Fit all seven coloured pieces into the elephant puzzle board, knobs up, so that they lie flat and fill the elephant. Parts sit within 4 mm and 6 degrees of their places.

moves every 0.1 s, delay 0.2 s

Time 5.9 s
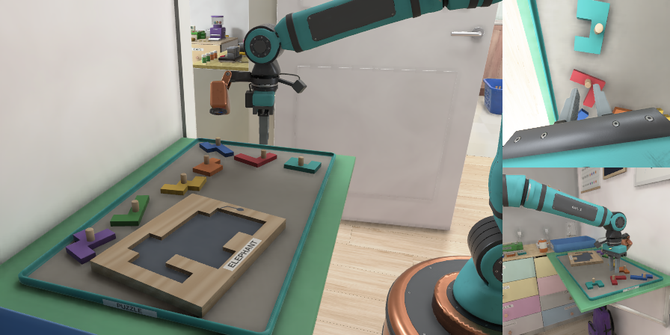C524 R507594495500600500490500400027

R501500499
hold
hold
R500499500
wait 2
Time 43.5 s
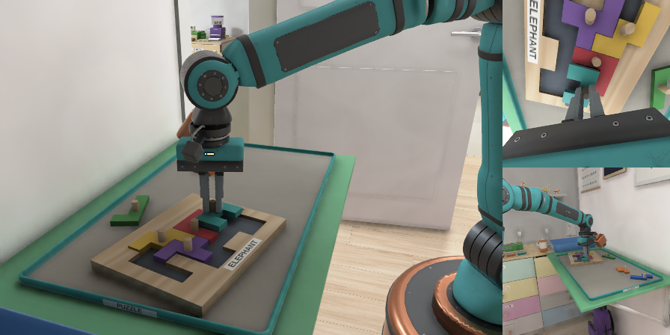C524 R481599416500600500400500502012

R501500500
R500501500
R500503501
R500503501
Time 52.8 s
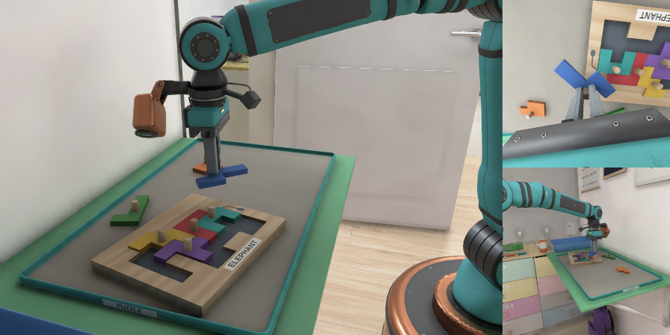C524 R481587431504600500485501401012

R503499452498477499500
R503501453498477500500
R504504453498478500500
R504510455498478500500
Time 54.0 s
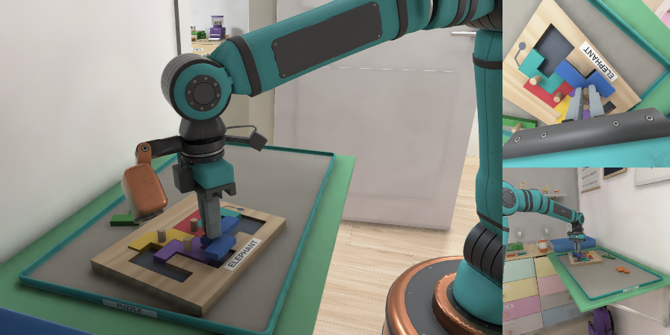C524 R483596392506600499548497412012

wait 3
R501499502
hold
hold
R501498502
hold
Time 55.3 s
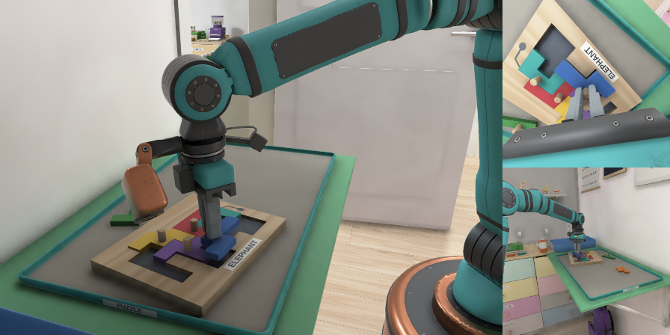C524 R483596392506600499547497412012

R501507501
R500505501
R498502500
R499501500500500502500
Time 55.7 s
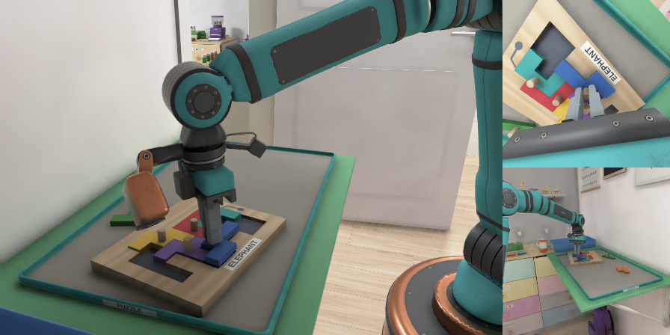C524 R483599392506600500548497412012

R500501500500500504500
R502501501500500505500
R501500501500500505500
R501501501
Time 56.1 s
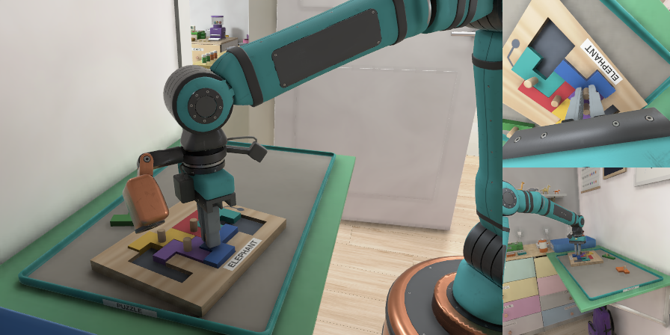C524 R482600392504600500548498412012

R501501501
hold
hold
R501499500500500500515
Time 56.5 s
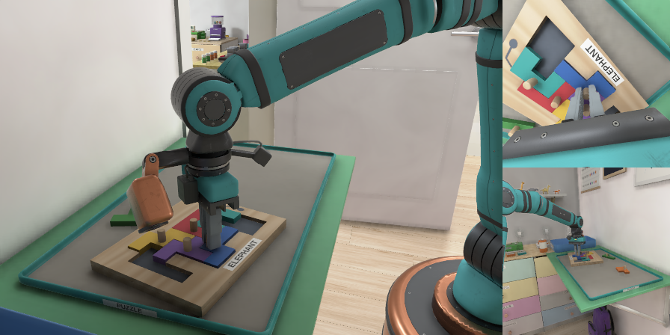C524 R482601392500600500548500412012

hold
hold
hold
hold
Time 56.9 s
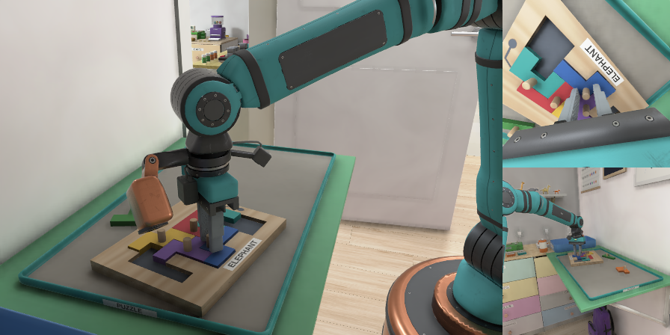C524 R483601392500600500548500412027

hold
R501493501
R501488501
R501480502
R501477503
R500477512
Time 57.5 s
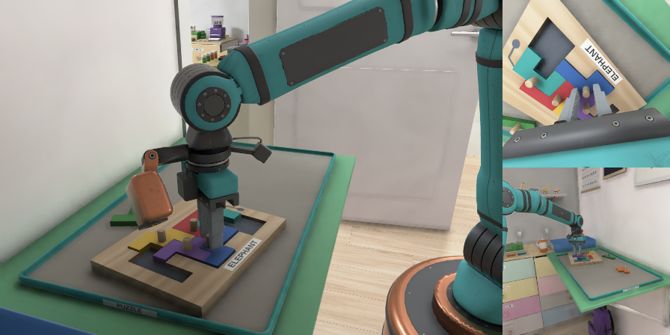C524 R483599392500600500548500412027

R498481522
R496488539
R495495552
R494498562
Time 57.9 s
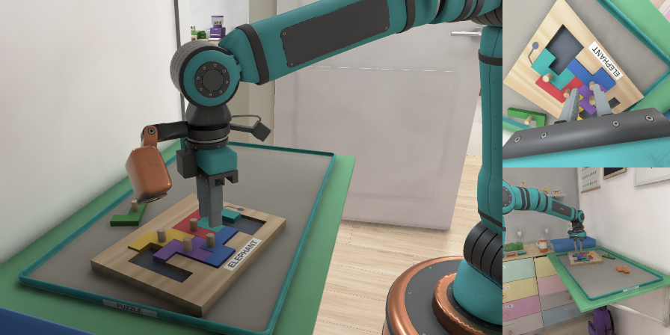C524 R482591397500600500548500412027

R493498566
R493498567
R493499567
R493500566
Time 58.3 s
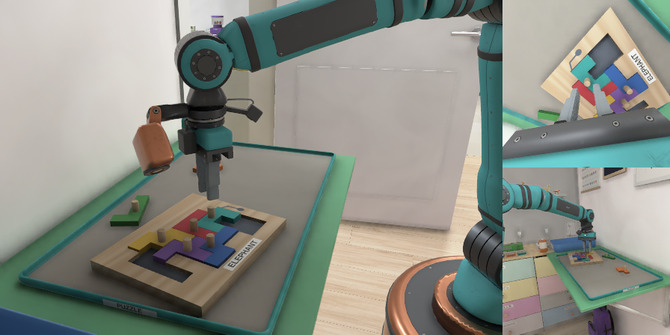C524 R479591419500600499548499412027

R493499567
R493499567
R493499567
R494500566
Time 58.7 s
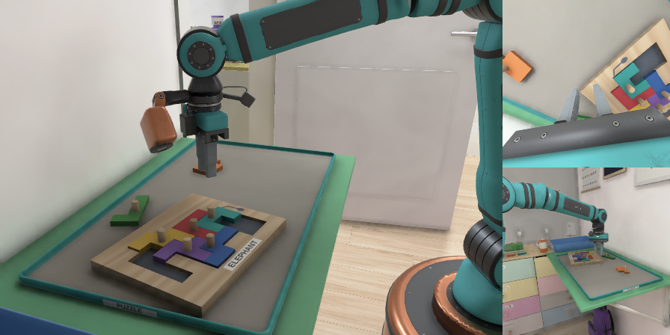C524 R477591443500600499548499412027

R494501566
R494504564
R493508560
R495511549
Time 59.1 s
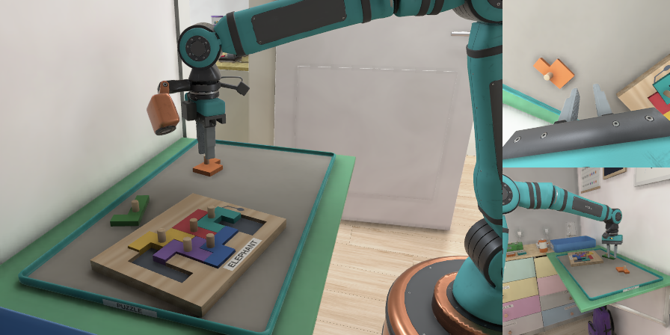C524 R474591467500600499548499412027

R496513535
R499509519
R500505508501500501500
hold
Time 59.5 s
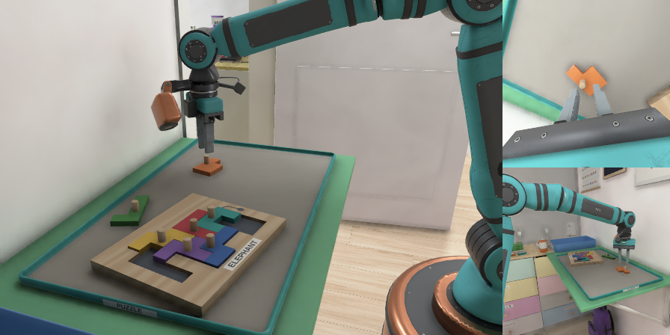C524 R472596484500600499548499412027

hold
hold
hold
R501499499
R500499498
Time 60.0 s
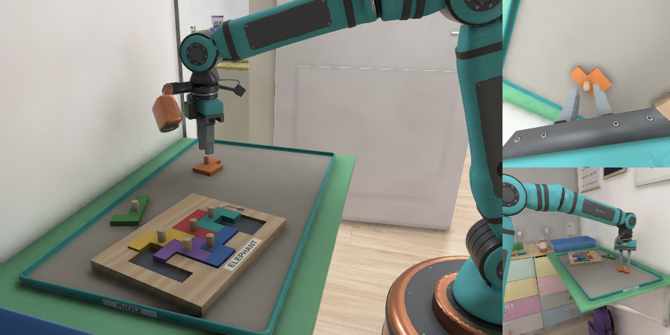C524 R472597486500600500548500412027

hold
hold
R501499499
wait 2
R501503500
R501508500
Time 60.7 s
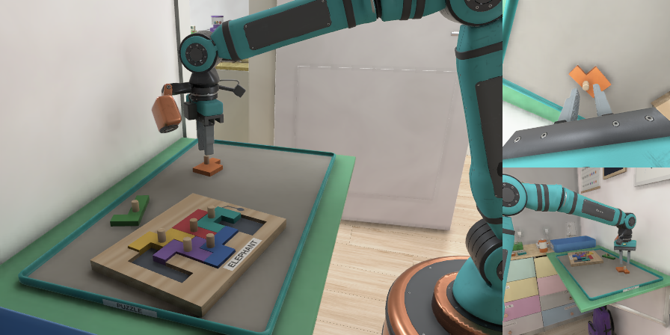C524 R472597485500600500548500412027

R501514500
R501515500
R501513500
R501508500
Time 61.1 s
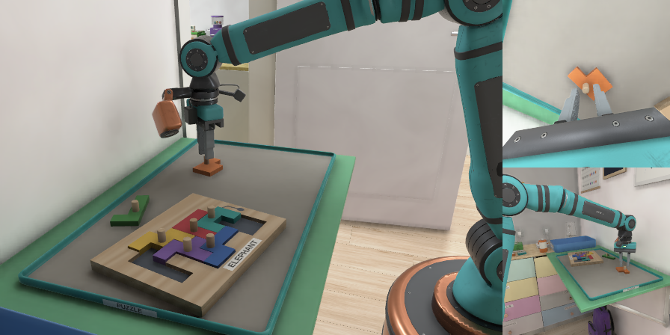C524 R472601485500600500548500412027

hold
hold
hold
R501499499500500500473
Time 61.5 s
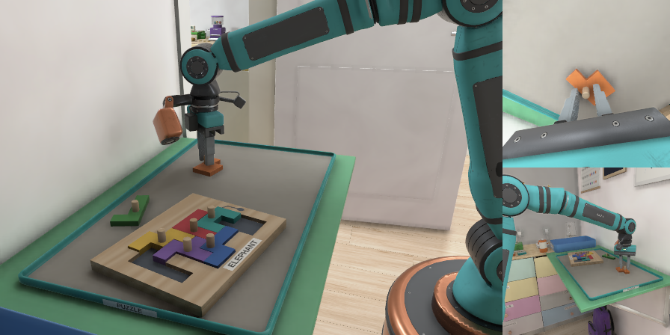C524 R472604485500600500548500412027

hold
hold
hold
hold
hold
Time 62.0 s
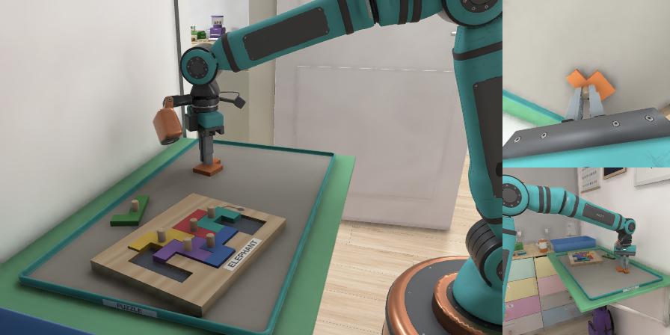C524 R472604485500600500548500412012

R501493498500499500500
R502486495500497500500
R504476488500492500500
R506470480500488500500
R508467472499483500500
R510469466498480501500
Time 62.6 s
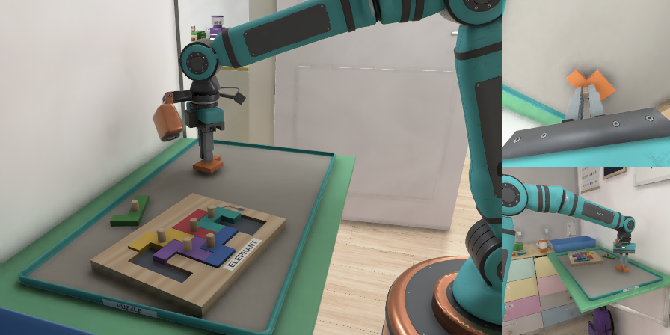C524 R472600483500600500552500414012

R511478463498478501500
R512486462498477501500
R511494462499477500500
R511498463499477501500
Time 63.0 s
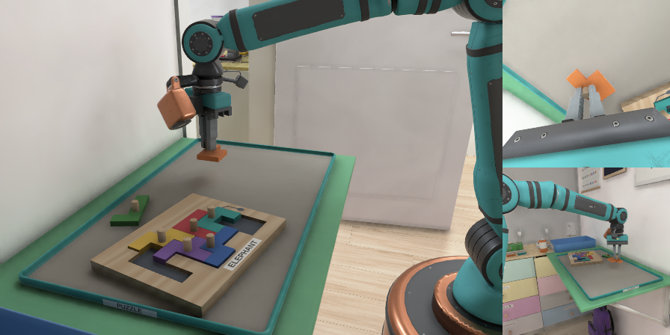C524 R475589472499600498570500429012

R511499462498477501500
R511498463498477501500
R511498462498478501500
R511499463499478501500
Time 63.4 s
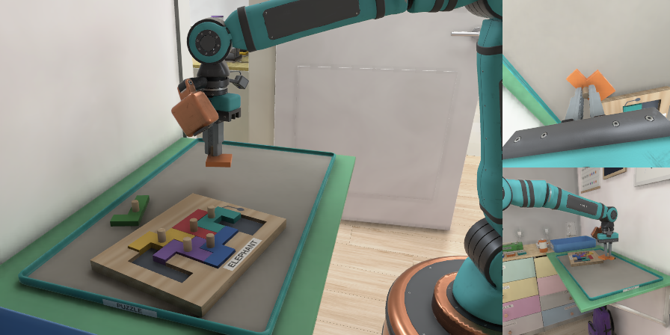C524 R478588460499600497586500449012

R511499463498478502500
R511498463498477502500
R511498463498477502500
R511499462499477501500
